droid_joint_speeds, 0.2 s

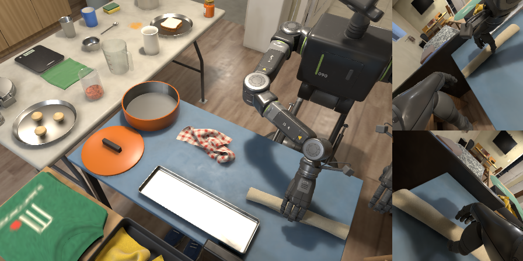R joints 92 2 -88 69 49 -71 66, 627 83 801, 0 0 -100, 99 11 0, 55, tips 15 13 125, 21 81 125, 4 84 125, -12 84 121, -28 86 109. L joints 113 72 -101 127 63 -67 59, 476 275 872, 0 0 -100, -100 5 0, 96, tips 15 12 123, 21 -106 124, 4 -107 125, -12 -107 122, -28 -104 102. Torso joints 178. Base. Camera 1164 29 1691, -55 -35 -76, -54 84 0

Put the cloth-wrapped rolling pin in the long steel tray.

[-0.10, -0.02, -0.05, -0.03, -0.11, 0.05, 0.06, 0.39, 0.000, 0.000, 0.000, 0.000, 0.000, 0.000, 0.000, 0.000, 0.000, 0.000, 0.000, 0.000, 0.000, 0.000, 0.000, 0.00, 0.00, 0.00, 0.00, 0.00, 0.00, 0.00, 0.00, 0.000, 0.000, 0.000, 0.000, 0.000, 0.000, 0.000, 0.000, 0.000, 0.000, 0.000, 0.000, 0.000, 0.000, 0.000, 0.000, 0.000, 0.000, 0.00]
